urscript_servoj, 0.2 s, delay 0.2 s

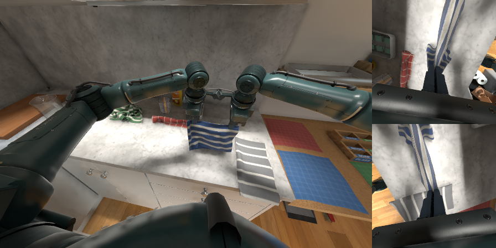R joints 92 28 -88 95 81 -88 -22, 509 -85 1092, 20 0 -98, 98 -2 20, 3. L joints 84 23 -78 92 74 -96 -23, 511 64 1090, 20 1 -98, -98 0 -20, 2. Torso joints 497. Base. Head 12 42. Camera 111 18 1431, 73 15 -67, 21 -98 0
servoj([1.6031, 0.4811, -1.5367, 1.6597, 1.4158, -1.5399, -0.3771]) # right
rq_move(248) # right
servoj([1.4622, 0.3957, -1.3578, 1.6083, 1.2883, -1.6761, -0.4002]) # left
rq_move(250) # left
set_torso([0.497])
set_base([0.000, 0.000, 0.0000])
set_head([0.2088, 0.7335])

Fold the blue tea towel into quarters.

servoj([1.6037, 0.5048, -1.5327, 1.6600, 1.4118, -1.5336, -0.4089]) # right
rq_move(246) # right
servoj([1.4695, 0.3602, -1.3612, 1.5816, 1.2741, -1.6766, -0.3839]) # left
rq_move(247) # left
set_base([0.000, 0.000, 0.0003])
set_head([0.2115, 0.7328])
